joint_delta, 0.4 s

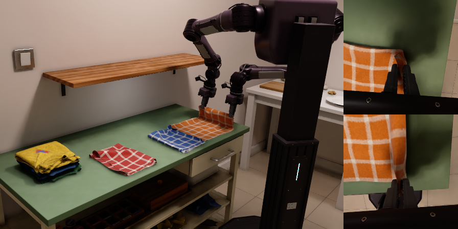R joints 25 -2 -60 73 -68 -69 92, 346 103 868, 6 7 -100, 56 -83 -2, 7. L joints 75 30 -119 77 -51 -17 -8, 515 211 867, 16 14 -98, 55 -83 -3, 9. Torso joints 903. Base. Camera -1341 875 1492, 91 -23 -33, -23 -97 4

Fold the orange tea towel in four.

R501502500500501502498500 L499495501492500503499496 B446590502
